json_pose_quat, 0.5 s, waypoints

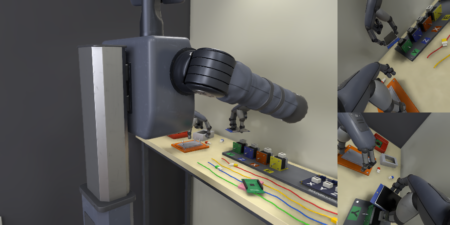R 582 82 118, 0 0 -100, 38 93 0, 50, tips 16 11 124, 24 76 125, 6 76 125, -10 43 56, -22 42 51. L 451 203 76, 0 0 -100, -93 37 0, 74, tips 15 -2 124, 24 -91 126, 6 -92 125, -10 -40 66, -22 -39 59. Base. Camera -408 -682 440, 60 78 -20, 79 -61 0
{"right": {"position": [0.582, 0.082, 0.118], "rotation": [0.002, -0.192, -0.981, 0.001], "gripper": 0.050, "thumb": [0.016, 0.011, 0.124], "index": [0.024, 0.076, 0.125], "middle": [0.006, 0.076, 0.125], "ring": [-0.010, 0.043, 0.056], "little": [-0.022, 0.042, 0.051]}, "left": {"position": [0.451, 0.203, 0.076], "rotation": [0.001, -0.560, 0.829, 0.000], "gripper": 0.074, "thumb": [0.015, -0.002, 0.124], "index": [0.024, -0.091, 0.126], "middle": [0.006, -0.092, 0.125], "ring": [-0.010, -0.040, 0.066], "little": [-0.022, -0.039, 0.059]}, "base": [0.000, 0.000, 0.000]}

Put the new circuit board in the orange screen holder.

{"right": {"position": [0.582, 0.082, 0.119], "gripper": 0.035, "thumb": [0.017, 0.030, 0.122], "index": [0.023, 0.067, 0.123], "middle": [0.006, 0.066, 0.123], "little": [-0.022, 0.042, 0.050]}, "left": {"position": [0.397, 0.019, 0.076], "rotation": [0.002, -0.489, 0.872, 0.001], "gripper": 0.075, "middle": [0.006, -0.091, 0.125], "little": [-0.021, -0.039, 0.060]}}
